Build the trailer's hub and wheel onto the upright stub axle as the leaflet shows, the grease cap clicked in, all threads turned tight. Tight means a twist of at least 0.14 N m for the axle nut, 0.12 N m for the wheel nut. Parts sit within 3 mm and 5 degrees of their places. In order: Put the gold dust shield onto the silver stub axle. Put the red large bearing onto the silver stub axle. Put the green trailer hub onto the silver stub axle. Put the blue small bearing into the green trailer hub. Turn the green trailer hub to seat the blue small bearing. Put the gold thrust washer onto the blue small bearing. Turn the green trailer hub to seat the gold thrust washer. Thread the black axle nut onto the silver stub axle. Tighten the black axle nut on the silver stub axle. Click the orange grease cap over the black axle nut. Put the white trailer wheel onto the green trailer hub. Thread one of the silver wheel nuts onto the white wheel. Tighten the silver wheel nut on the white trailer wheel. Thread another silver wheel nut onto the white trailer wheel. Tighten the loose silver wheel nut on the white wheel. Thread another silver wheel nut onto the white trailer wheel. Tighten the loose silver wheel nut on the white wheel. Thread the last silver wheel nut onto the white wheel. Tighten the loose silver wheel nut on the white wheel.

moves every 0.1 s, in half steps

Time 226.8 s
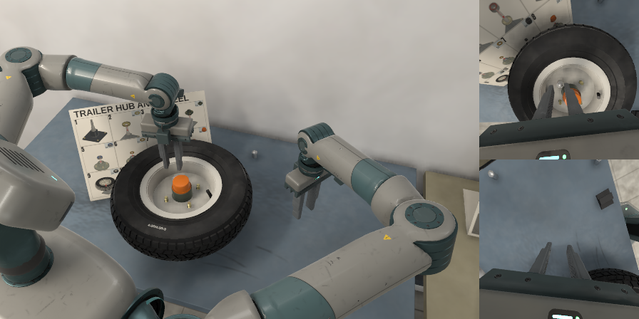C546 R542736426500600500421500438039e573651348 L450725456500600501599500485027e365649464

R499506498500462500500 L479382508e478442491
L461378514e463440488
L441382522
L432406526
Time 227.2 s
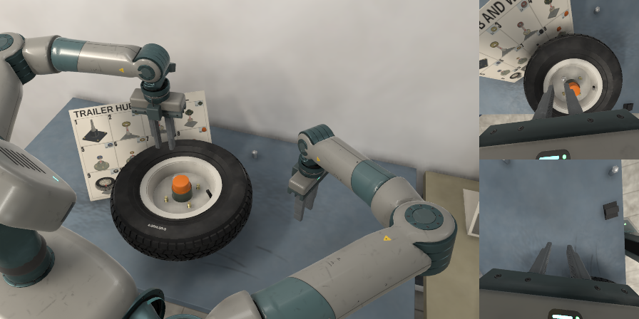C546 R542738426500600500437500423039e573652348 L446706458500600501599500485027e360639462

L435442526
L452474519
L470492510
hold
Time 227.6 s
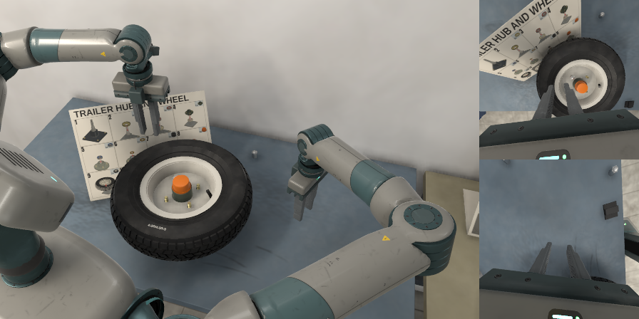C546 R542737426500600500437500423039e573652348 L436697462500600501599500485027e352637460

hold
hold
hold
B503501503
